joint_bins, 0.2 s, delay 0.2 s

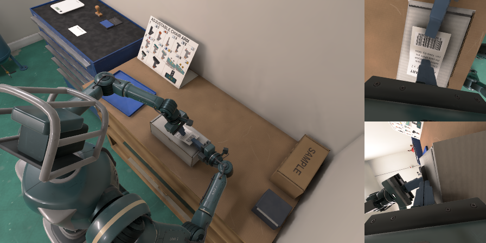R joints 32 27 -24 79 -69 70 14, 527 -88 918, 11 98 -17, 0 -17 -98, 0. L joints 87 18 -93 88 -102 68 -17, 522 -17 915, 25 -24 -94, -97 -4 -25, 0. Torso joints 369. Base. Camera 43 -411 1845, 46 38 -80, 70 -71 5

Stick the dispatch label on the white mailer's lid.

128 129 128 129 128 128 130 46 128 128 128 128 128 128 128 0 128 128 128 128
